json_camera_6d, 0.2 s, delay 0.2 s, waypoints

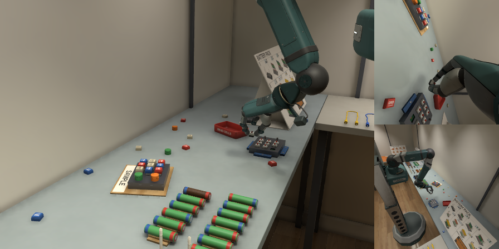R 187 21 1015, 1 67 74, -97 -19 18, 2, tips 15 35 124, 15 61 125, 6 44 70. Base. Camera 426, 1 -95 -31
{"arm": {"position": [0.187, 0.021, 1.015], "rotation": [-0.260, 0.714, -0.650, -0.966, -0.187, 0.180], "gripper": 0.002, "thumb": [0.015, 0.035, 0.124], "index": [0.015, 0.061, 0.125], "middle": [0.006, 0.044, 0.070]}, "base": [0.000, 0.000, 0.000]}

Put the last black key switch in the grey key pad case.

{"arm": {"position": [0.254, 0.032, 1.059], "rotation": [-0.392, 0.694, -0.604, -0.917, -0.241, 0.319], "gripper": 0.001, "thumb": [0.015, 0.037, 0.123], "index": [0.015, 0.058, 0.124], "middle": [0.006, 0.043, 0.071]}, "base": [0.000, 0.000, 0.000]}
